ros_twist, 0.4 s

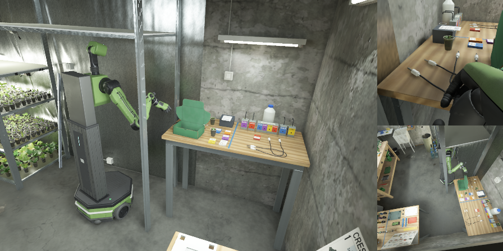R 496 -356 962, 53 10 -84, 26 -96 5, 10, tips 17 29 107, 18 65 108, 6 44 74, -10 41 66. Base. Camera -1003 -1626 1688, 76 52 -40, 58 -82 4

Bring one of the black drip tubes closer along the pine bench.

twist: {linear: {x: -0.068, y: -0.118, z: -0.043}, angular: {x: -0.23, y: 0.60, z: -0.22}}
gripper: {position: 0.010}
thumb: {thumb_x: 0.000, thumb_y: 0.000, thumb_z: 0.000}
index: {index_x: 0.000, index_y: 0.000, index_z: 0.000}
middle: {middle_x: 0.000, middle_y: 0.000, middle_z: 0.000}
ring: {ring_x: 0.000, ring_y: 0.000, ring_z: 0.000}
cmd_vel: {linear: {x: 0.000, y: 0.000}, angular: {z: 0.000}}
